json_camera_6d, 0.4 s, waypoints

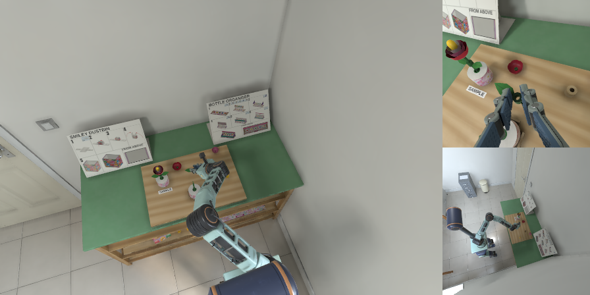R -152 119 1483, -53 5 84, 60 -68 42, 17. Camera 1522, 0 -53 -85
{"arm": {"position": [-0.152, 0.119, 1.483], "rotation": [-0.594, -0.732, -0.333, 0.601, -0.680, 0.421], "gripper": 0.017}}

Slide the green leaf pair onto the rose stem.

{"arm": {"position": [-0.151, 0.155, 1.413], "rotation": [-0.659, -0.648, -0.383, 0.465, -0.751, 0.469], "gripper": 0.015}}
